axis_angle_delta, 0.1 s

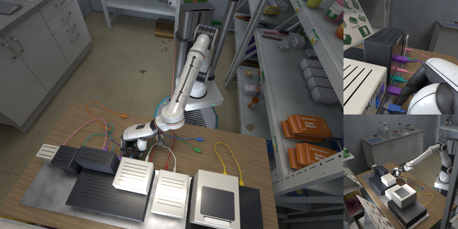R 546 -511 48, 37 -30 -88, -48 -87 10, 1, tips 22 49 176, 23 81 178, 9 64 89, -14 61 79, -31 59 72. Base. Camera 854 -434 810, -54 18 -82, 24 97 5

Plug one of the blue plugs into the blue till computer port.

position: 0.1 -0.1 0.0; rotation: -0.53 -0.49 -0.69 0.3; gripper: 0.0; thumb: 0.3 2.3 -0.8; index: 0.4 -2.4 -0.9; middle: 0.0 0.0 0.0; ring: -0.1 0.0 0.0; little: 0.1 0.0 0.0
base: 0.0 0.0 0.0
